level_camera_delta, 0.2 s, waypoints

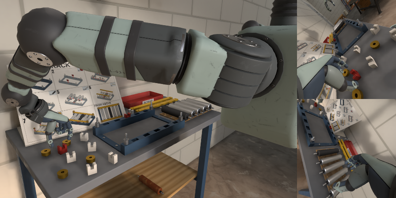R 296 190 949, 0 100 -1, -93 0 36, 59, tips 13 4 104, 18 76 105, 3 75 105, -10 76 102. L -277 328 589, 1 100 -1, -58 0 -81, 31, tips 12 -9 104, 13 -69 105, 6 -37 62, -8 -34 55. Base. Camera 375, 1 29 96, 100 -2 0

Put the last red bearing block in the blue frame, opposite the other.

R500500500500500500501t500500500i500500500m500500500r500500500 L500503500500500500501t500499500i500500500m500500500r500500499 B500500500
